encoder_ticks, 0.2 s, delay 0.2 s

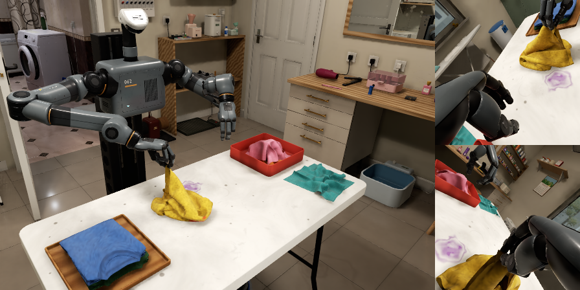R joints 31 86 -40 127 77 -22 1, 565 -177 150, 32 25 -92, 58 71 40, 0, tips 18 44 121, 24 58 124, 6 53 123, -14 43 56. L joints 36 47 -24 124 56 -86 22, 552 122 182, 0 0 -100, -82 57 0, 29, tips 17 -24 124, 26 -70 125, 6 -70 125, -13 -40 67. Torso joints 538. Base. Camera 1432 -777 735, -64 63 -43, 69 72 4
2396,3030,1593,3494,2927,1803,2057,0,18,44,121,24,58,124,6,53,123,-14,43,56,2460,2587,1772,3456,2680,1073,2299,29,17,-24,124,26,-70,125,6,-70,125,-13,-40,67,538,0,0,2048

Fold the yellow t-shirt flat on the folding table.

2408,3040,1630,3447,3008,1794,2156,0,19,55,116,23,48,120,6,47,120,-13,43,56,2460,2587,1772,3456,2680,1073,2299,30,17,-24,124,25,-70,125,6,-70,125,-13,-40,66,538,0,0,2048
